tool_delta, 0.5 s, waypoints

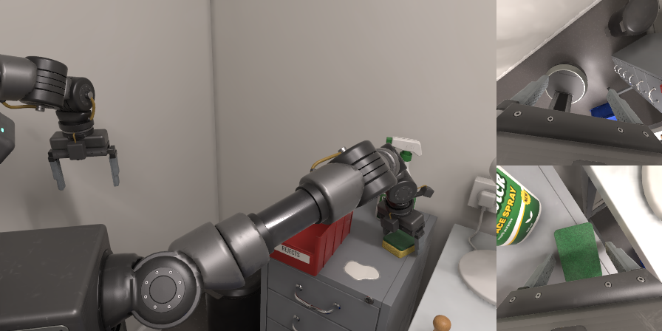R 422 651 850, 29 94 18, 54 0 -84, 94. L -368 429 776, 0 100 0, 99 0 15, 110. Camera 1417, 0 45 89, 100 0 0

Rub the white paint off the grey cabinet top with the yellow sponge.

R500499503500500500460 L500500500
